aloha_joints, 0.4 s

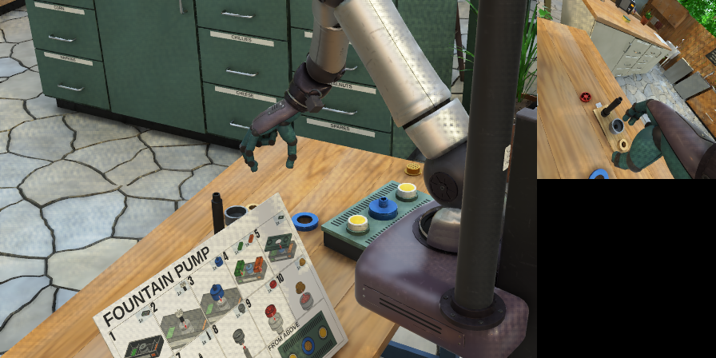R joints -1 40 -31 102 76 54 -119, 542 -79 192, 0 0 -100, 73 69 0, 57, tips 15 11 124, 24 83 125, 7 82 125, -10 40 66, -21 39 60. Torso joints 742. Base. Camera -495 982 1017, 61 -61 -50, -73 -68 -4
[-0.025, 0.704, -0.545, 1.777, 1.323, 0.950, -2.075, 0.59, 0.015, 0.011, 0.124, 0.024, 0.083, 0.125, 0.007, 0.082, 0.125, -0.010, 0.040, 0.066, -0.021, 0.039, 0.060, 0.742, 0.000, 0.000, 0.000]

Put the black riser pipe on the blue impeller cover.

[-0.167, 0.781, -0.481, 1.647, 1.341, 0.860, -1.921, 0.59, 0.015, 0.011, 0.125, 0.024, 0.082, 0.125, 0.007, 0.082, 0.125, -0.010, 0.040, 0.066, -0.021, 0.039, 0.060, 0.741, 0.000, 0.000, 0.000]
